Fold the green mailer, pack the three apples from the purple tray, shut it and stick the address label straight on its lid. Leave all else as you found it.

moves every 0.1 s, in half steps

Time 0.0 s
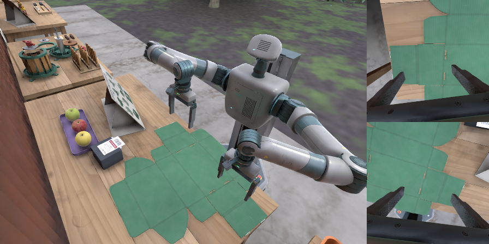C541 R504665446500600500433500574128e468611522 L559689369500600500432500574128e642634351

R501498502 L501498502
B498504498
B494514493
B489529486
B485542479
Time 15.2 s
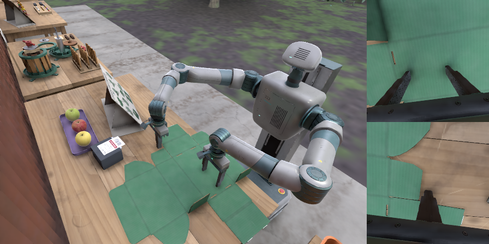C541 R476716446500600500445500583000e501645527 L543715398500600500444500583095e610644346

hold
R505504482
R511502469
R513486465
R513466472
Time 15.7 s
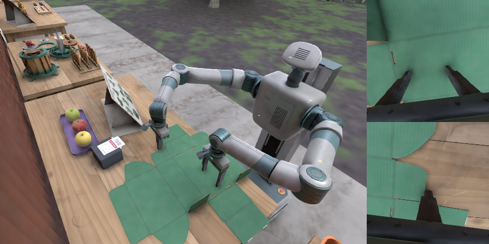C541 R477715443500600501445499583000e501645524 L543715398500600500444500583095e610644346

R511440476
R518424469e506456477
R526422456
R529430453 L502538499500502500500
R509460485
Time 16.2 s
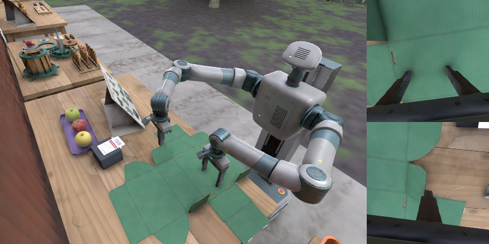C541 R481701438500600501445499583000e502637519 L543715398500600500444500583095e610644345

R482498524
R467562548 L502538499
R471606543
R489594517
R506544491
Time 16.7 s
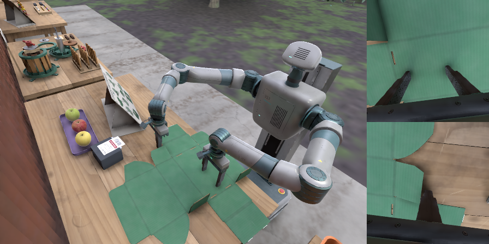C541 R477714443500600500445500583000e501643524 L543715398500600500444500583095e610644345

R515482476
R521446467
R528430455
R537434440e510462446
R548452423e512468435
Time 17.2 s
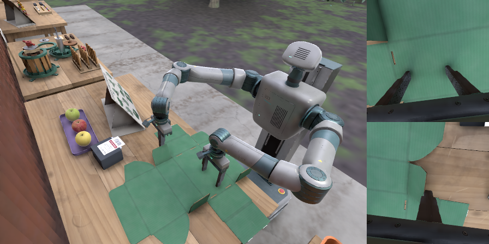C541 R482703436500600500445500583000e502639519 L543715398500600500444500583095e610644345

R556476413e514478426
R556498413
R549514422
R541530435
R534546446
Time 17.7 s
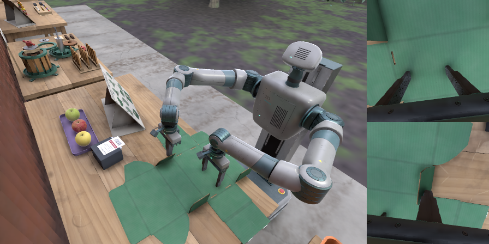C541 R492704420500600500445500583000e505637505 L543715398500600500444500583095e610644346

R526556459
R519560471
R510548482
R503526493
R496484505
